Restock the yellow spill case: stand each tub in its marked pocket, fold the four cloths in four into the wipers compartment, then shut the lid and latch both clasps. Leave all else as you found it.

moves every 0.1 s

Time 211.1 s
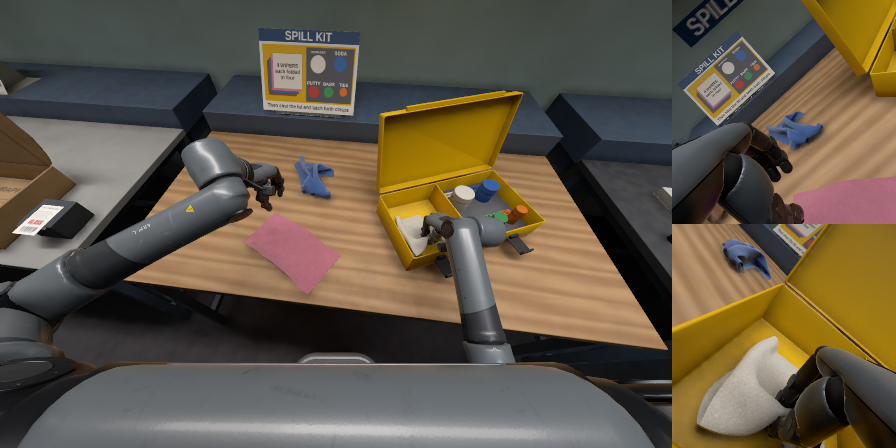C555 R576659345499600504471496596004t515531625i524551625m506552625r487540567e573621234 L460611345500600500477500403036t516479624i526428625m506427625r487459567e387583263 E500555

Rt502515496r500500497
Ri499491497r500500497
Rr500500497
Rr500500497
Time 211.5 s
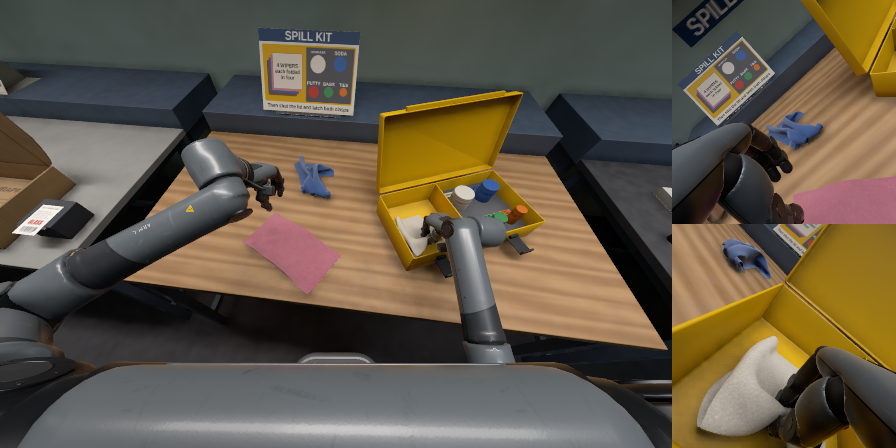C555 R576659345499600504471496596003t515532624i524551625m506552625r487540562e573621234 L460611345500600500477500403036t516479624i526428625m506427625r487459567e387583263 E500555

Rr500500497
hold
Rr500501497
hold
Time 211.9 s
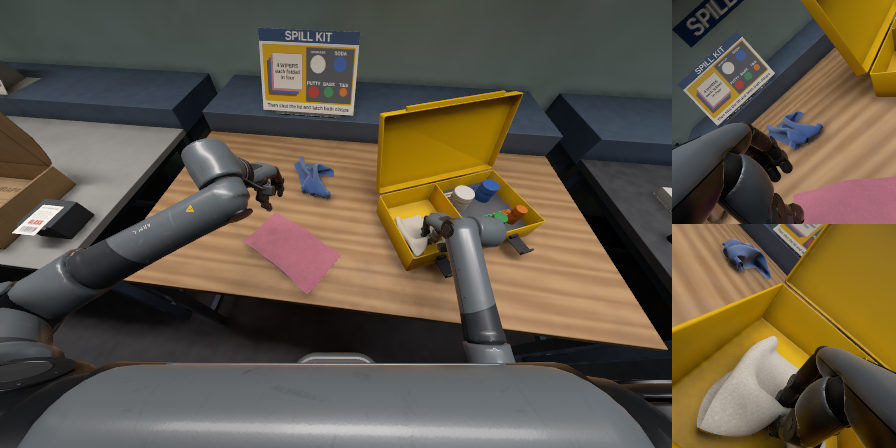C555 R576659345499600504471496596003t515532624i524551625m506552625r487541559e573621234 L460611345500600500477500403036t516479624i526428625m506427625r487459567e387583263 E500555

hold
Rr500501499
hold
Rr500501499
hold
R501502499t503519494i499489496m500493496
R500498500t503522493i499488495m500492496
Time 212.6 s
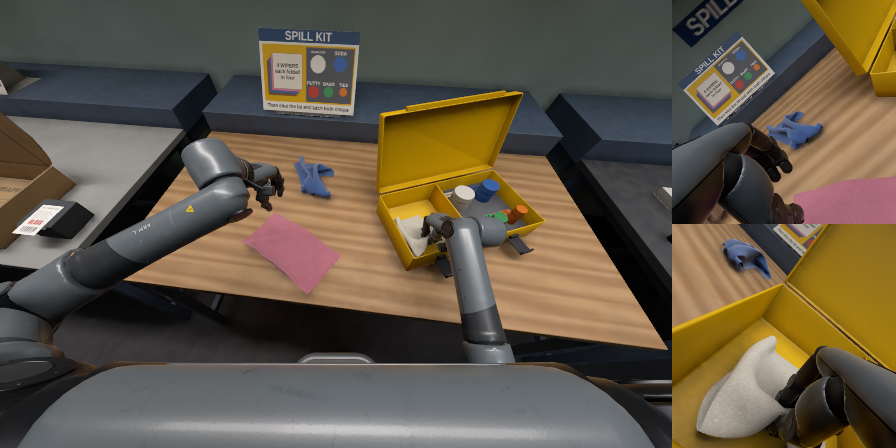C555 R576658345499600504471496596003t515532624i524551625m506552625r486543556e573621234 L460611345500600500477500403036t516479624i526428625m506427625r487459567e387583263 E500555

R500495500
R500493501
R500491501
R500490501m500491496
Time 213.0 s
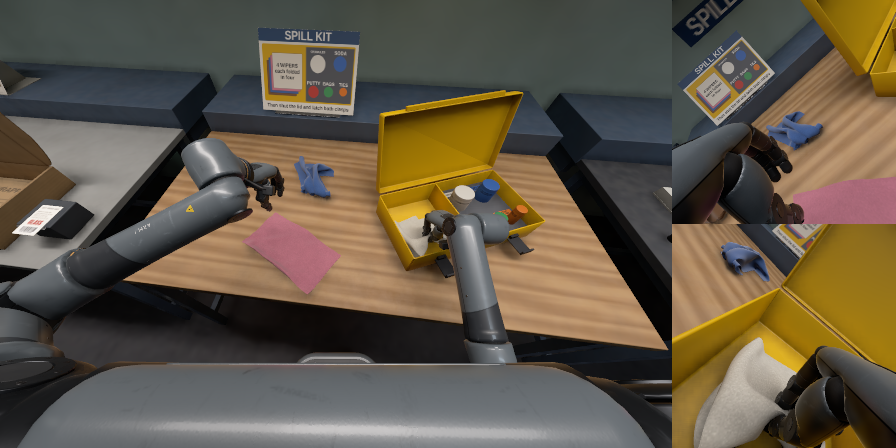C555 R576655345499600504471496596002t515532624i524549624m506552625r486543556e573621234 L460611344500600500477500403036t516479624i526428625m506427625r487459567e387583263 E500555

R500491501
R500491502t504523493
R499490502
R499487503
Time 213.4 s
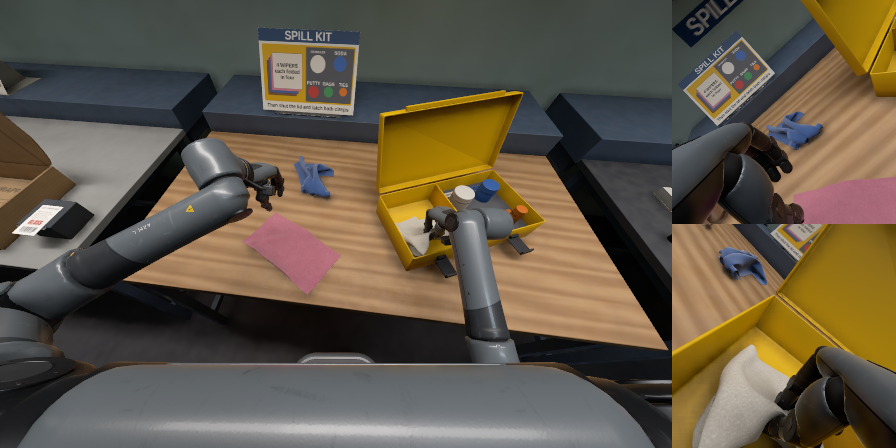C555 R576651346499600504471496596002t515531625i524549624m506552625r486543556e574621235 L460611344500600500477500403036t516479624i526428625m506427625r487459567e387583263 E500555

R499484504
R499483504
R499483504
R499483504
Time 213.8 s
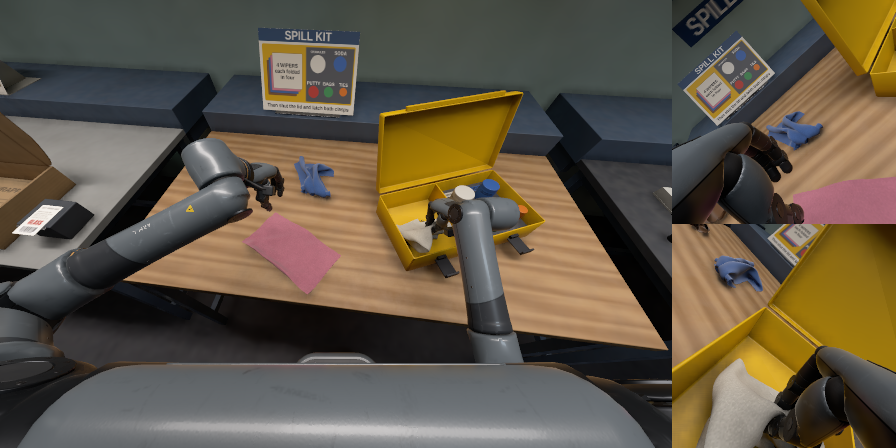C555 R576645348499600504471496596002t515531625i524549624m506552625r486543556e575621238 L460611344500600500477500403036t516479624i526428625m506427625r487459567e387583263 E500555

R499484504
R499487503
R499491502
hold
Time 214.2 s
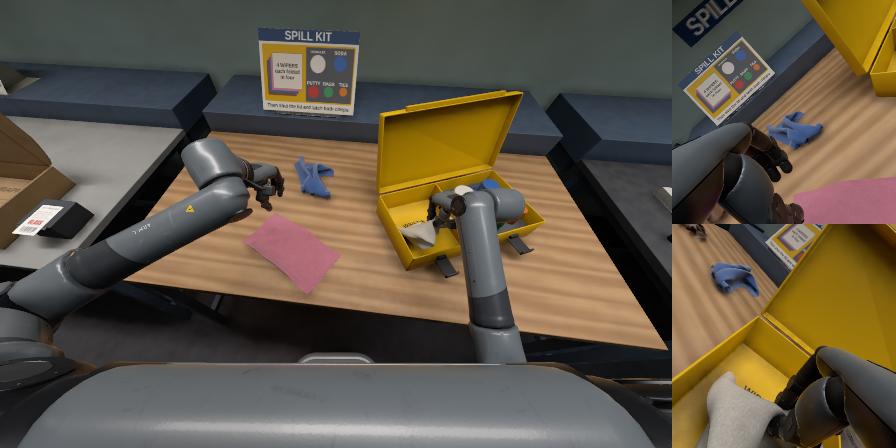C555 R575639349499600504471496596002t515531625i524549624m506552625r486543556e576620241 L460611344500600500477500403036t516479624i526428625m506427625r487459567e387583263 E500555

hold
R500500500
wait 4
R500495500
R500489500
R500481500
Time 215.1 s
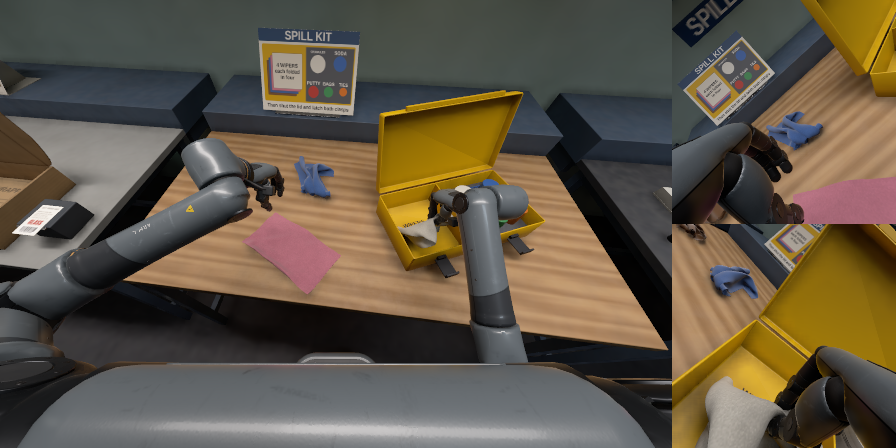C555 R575636349499600504471496596002t515531625i524549624m506552625r486543556e576620242 L460611344500600500477500403036t516479624i526428625m506427625r487459567e387583263 E500555

R500475500
R500469501
R500467501e502497517
R499466501
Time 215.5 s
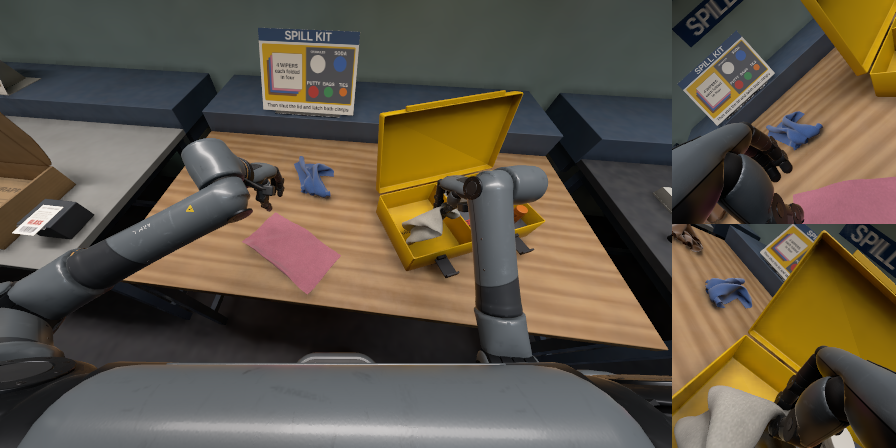C555 R575622349499600504471496596002t515531625i524549624m506552625r486543556e578619247 L460611344500600500477500403036t516479624i526428625m506427625r487459567e387583263 E500555

R499466501
R500466501
R500466501
R500466501
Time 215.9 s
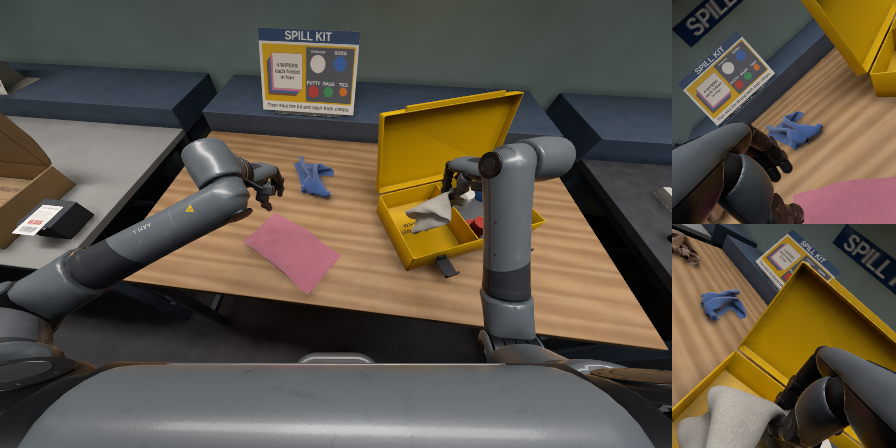C555 R575608350499600504471496596002t515531625i524549624m506552625r486543556e580616255 L460611344500600500477500403036t516479624i526428625m506427625r487459567e387583263 E500555

R501466501
R503466498500502500500
R506469494499504500500
R512475489499507500500e515491505
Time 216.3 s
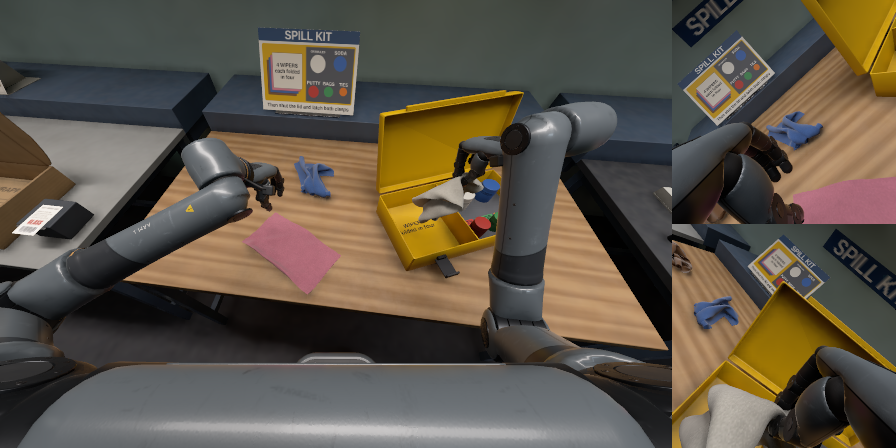C555 R577594348499600503475497597002t515531625i524549624m506552625r486543556e582612263 L460611344500600500477500403036t516479624i526428625m506427625r487459567e387583263 E500555

R518481484499510500500e527491491
R522490481499511500500e531492480
R523497480500511500500e528494475
R522499480500511500500e518498477
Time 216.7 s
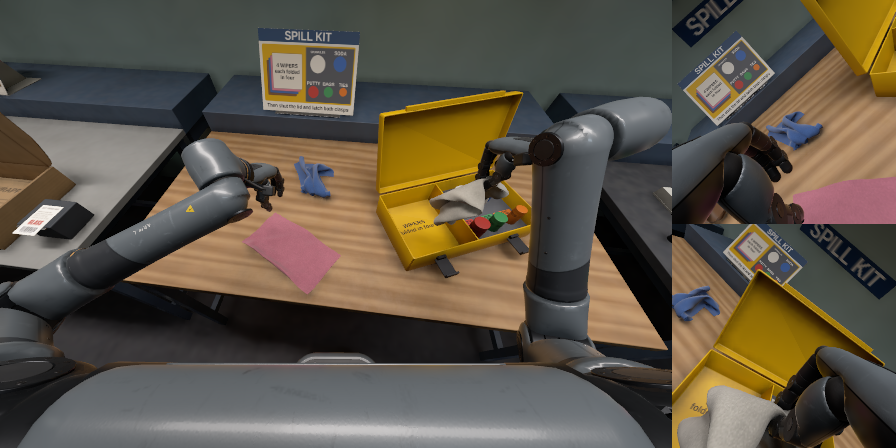C555 R586590340500600503491497600002t515531625i524549624m506552625r486543556e594609257 L460611344500600500477500403036t516479624i526428625m506427625r487459567e387583263 E500555

R521500480499512500500
R521500480499512500500
R522500480499512500500m500491495
R522500480499511500500
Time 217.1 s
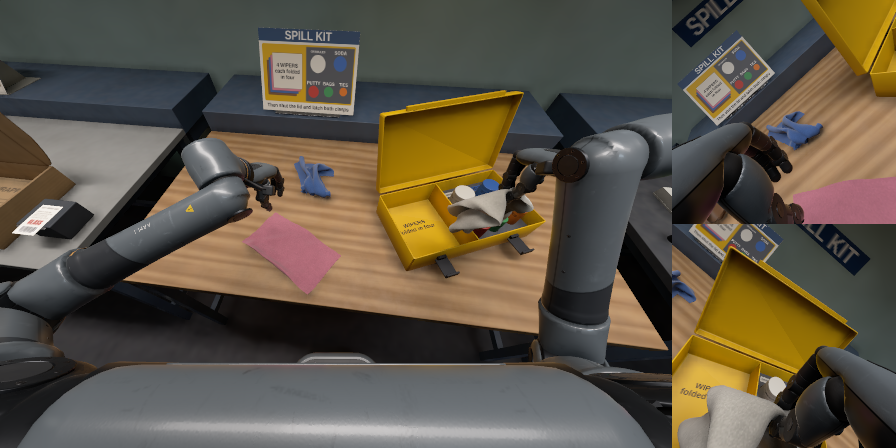C555 R595590332500600502507498600002t515531625i524549624m506552625r486543556e596610249 L460611344500600500477500403036t516479624i526428625m506427625r487459567e387583263 E500555

R522500480499511500500
R521500480499512500500
R521500481499512500500
R521500482499512500500
